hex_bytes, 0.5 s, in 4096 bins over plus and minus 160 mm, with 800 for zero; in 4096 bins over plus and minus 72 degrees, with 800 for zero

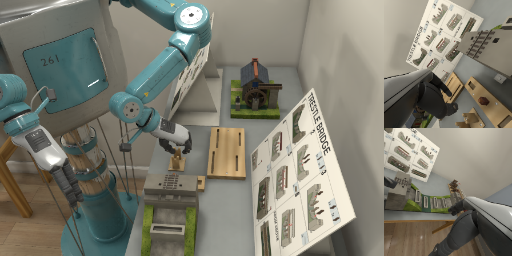R -298 530 475, 0 100 0, 69 0 -73, 96, tips 15 -12 123, 21 106 124, 4 106 125. L -65 649 693, 6 94 33, -99 3 10, 9, tips 16 -29 124, 16 -63 125, 6 -44 73. Base. Camera 768, -3 63 77, 100 4 0

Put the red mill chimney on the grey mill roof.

8008008008008008000008008008008008008008008008009AB8AC9D48077F2803DDB7F384F8137F37A881480180A80F800800800
